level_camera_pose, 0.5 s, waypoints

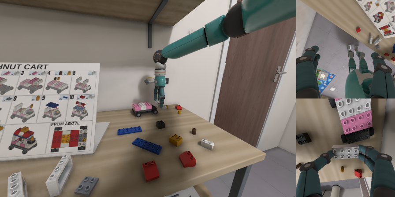R 64 170 536, 1 100 -1, -15 1 99, 58, tips 0 -38 145, 12 37 146, -12 37 147. L -405 -102 -7, 0 100 0, 69 0 72, 126, tips 0 75 145, 12 -74 147, -12 -74 147. Base. Head -46 15. Camera 238, 0 26 96, 100 0 0
R516542384501600499485501599058t500500500i500500500m500500500 L399474248500600500569500572126t500500500i500500500m500500500 B500500500 E500500

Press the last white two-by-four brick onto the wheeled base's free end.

R500543388501600499468501595043t500524494i500480496m500480496 L398475248
